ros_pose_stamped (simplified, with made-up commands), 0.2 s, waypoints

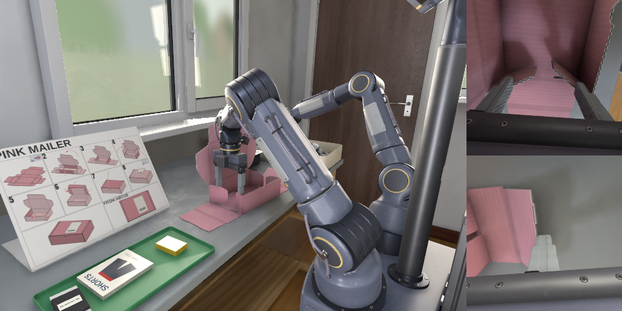R 520 -268 54, -1 18 -98, 4 -98 -18, 0. L 501 81 78, 1 0 -100, -100 -3 -1, 87. Base. Camera -133 734 447, 66 -70 -28, -72 -69 1
right_pose: {position: {x: 0.5202, y: -0.2678, z: 0.0538}, orientation: {x: -0.996, y: -0.019, z: 0.003, w: 0.091}}
right_gripper: {position: 0.0000}
left_pose: {position: {x: 0.5012, y: 0.0810, z: 0.0781}, orientation: {x: -0.719, y: 0.695, z: -0.003, w: 0.004}}
left_gripper: {position: 0.0874}
base: {forward: 0.0000, left: 0.0000, turn_left: 0.000}

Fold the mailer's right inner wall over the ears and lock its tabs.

right_pose: {position: {x: 0.5193, y: -0.2294, z: 0.0585}, orientation: {x: -0.991, y: -0.018, z: 0.003, w: 0.131}}
right_gripper: {position: 0.0002}
left_pose: {position: {x: 0.5000, y: 0.0811, z: 0.0678}, orientation: {x: -0.721, y: 0.693, z: 0.000, w: 0.000}}
left_gripper: {position: 0.0878}
